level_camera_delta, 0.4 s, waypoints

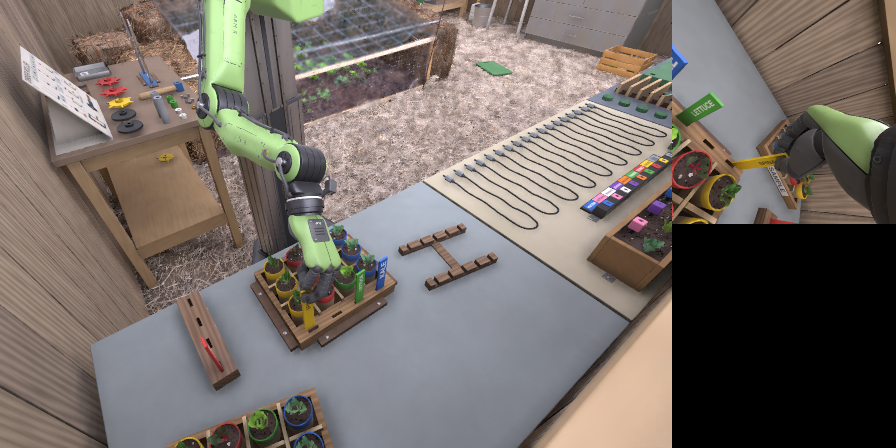R -57 503 348, -33 89 -31, 59 -6 -80, 0, tips 15 38 124, 24 53 125, 6 53 125, -10 43 56. Base. Camera 1485, -1 69 72, 100 2 0

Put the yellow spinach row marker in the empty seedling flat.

R505503503500498500499t501511496i499494497m499494497r500500500 B500500500
